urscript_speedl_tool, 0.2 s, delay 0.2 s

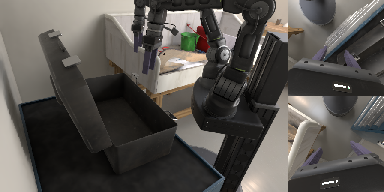R -10 390 1218, 0 100 0, -19 0 -98, 110. L 45 347 797, -8 99 -10, -37 -12 -92, 68. Camera 498, 4 52 85, 100 -7 0

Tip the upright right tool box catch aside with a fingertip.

speedl(in_tool([0.000, -0.001, 0.002, 0.00, 0.00, 0.00]), a=5) # right
rq_move(0) # right
speedl(in_tool([-0.009, 0.111, -0.021, -0.51, -0.13, 0.86]), a=5) # left
rq_move(98) # left
